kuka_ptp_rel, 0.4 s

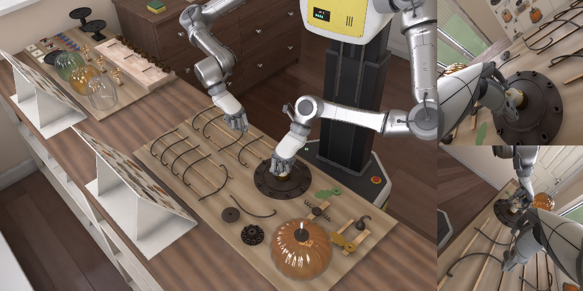R joints 34 54 -50 121 71 -57 -17, 520 -143 885, 0 2 -100, 21 98 2, 28, tips 15 20 122, 17 81 123, 7 47 80, -11 44 71. L joints 39 37 -72 115 11 -80 80, 559 78 835, -1 -1 -100, -100 8 1, 16, tips 16 -28 122, 18 -73 123, 7 -49 67, -11 -46 60. Torso joints 785. Base. Camera 1386 620 1903, -51 -51 -69, -63 77 -10

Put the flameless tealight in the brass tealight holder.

R: GRIP(28.5)
L: PTP_REL {A1 -0.13, A2 0.20, A3 -0.99, A4 -1.03, A5 -0.53, A6 1.77, A7 0.95}
L: GRIP(1.1)
